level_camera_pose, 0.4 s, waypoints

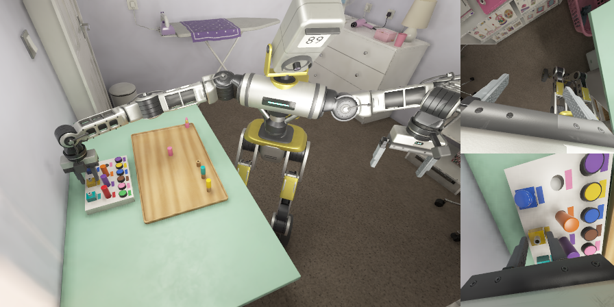R -521 722 639, 0 100 0, 92 0 39, 38. L 488 484 495, 0 100 0, -95 0 30, 110. Base. Camera 781, 2 67 74, 100 -3 0
R370681410500600500592500539038 L622621374500600500405500530110 B500500500

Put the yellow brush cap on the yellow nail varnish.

R377666410500600500591500541038
